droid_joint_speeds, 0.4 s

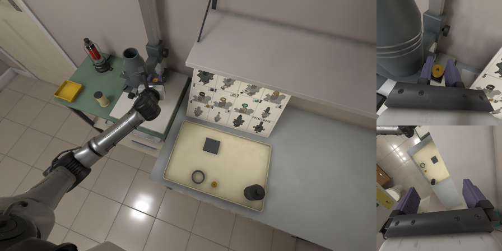R joints 125 6 -92 57 -59 100 -21, 553 18 710, 6 15 -99, 97 -23 2, 94. L joints 13 31 -24 103 -25 -56 -117, 592 344 220, 89 35 -31, 36 -93 0, 28. Torso joints 631. Base. Head 24 66. Camera 214 24 817, 37 17 -91, 41 -91 0

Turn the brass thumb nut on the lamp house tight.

[0.00, 0.00, 0.00, 0.01, 0.00, 0.00, 0.01, 0.00, 0.09, 0.02, 0.00, -0.14, 0.06, 0.09, 0.00, 0.70, 0.000, 0.000, 0.000, 0.000, 0.00, 0.00]
